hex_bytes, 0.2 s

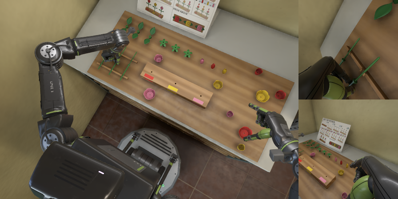R 246 740 76, -50 85 18, 21 -8 97, 72, tips 15 -12 123, 16 105 124, 6 44 74, -10 40 66, -22 39 60. L -316 989 433, -1 92 -39, 85 -20 -48, 0, tips 15 -35 125, 17 -51 125, 6 -44 72, -10 -40 64, -21 -39 58. Base. Camera 1017, -13 97 22, 99 14 0

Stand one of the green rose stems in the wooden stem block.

80080080080080080040B800800800800800800800800800800800800800800800800800800800800800FED8008008008008008008008007EF8017F47F77FD7F27EE800800800
